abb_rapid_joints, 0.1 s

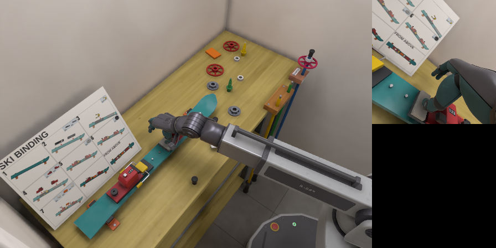R joints 5 95 110 -13 -46 18, 788 -79 85, 22 -6 -97, 93 -29 23, 62, tips 15 9 123, 24 86 123, 6 86 123, -9 32 78, -18 32 70. Torso joints 550. Base. Camera 456 515 1019, 21 -58 -79, -94 -35 0
MoveAbsJ [4.7,95.3,110.4,-13.1,-46.3,17.5], vmax, fine, tool0;
g_MoveTo 61.7;
Set_thumb [14.8,8.9,122.7];
Set_index [23.9,85.8,123.0];
Set_middle [5.9,85.5,122.7];
Set_ring [-8.8,31.7,78.4];
Set_little [-18.2,32.3,70.4];
Set_torso [549.7];
Set_base [0.0,0.0,0.0];

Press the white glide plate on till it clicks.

MoveAbsJ [5.7,97.2,105.3,-9.9,-48.0,12.9], vmax, fine, tool0;
g_MoveTo 49.4;
Set_thumb [15.8,19.9,120.7];
Set_index [22.9,80.8,123.0];
Set_middle [5.9,80.5,121.7];
Set_ring [-8.8,30.7,74.4];
Set_little [-17.2,31.3,66.4];
Set_base [0.0,0.1,0.0];
